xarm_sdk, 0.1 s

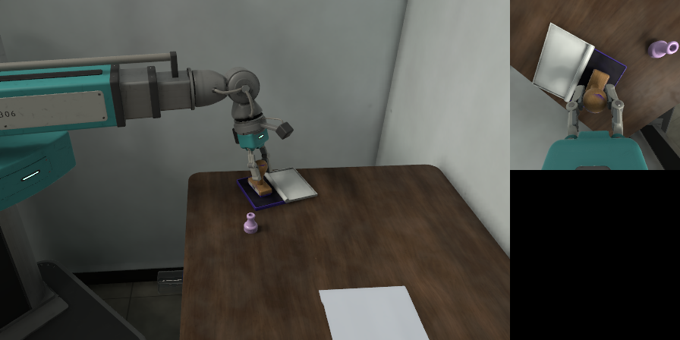R 454 460 59, 31 1 -95, 5 -100 1, 29. Camera 960 -188 610, -53 65 -55, 77 64 2
arm.set_servo_cartesian([453.6, 460.0, 59.4, 179.7, -18.0, 3.1])
arm.set_gripper_position(351)

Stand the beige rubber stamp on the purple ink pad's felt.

arm.set_servo_cartesian([453.5, 460.1, 58.2, 179.7, -18.0, 3.1])
arm.set_gripper_position(825)
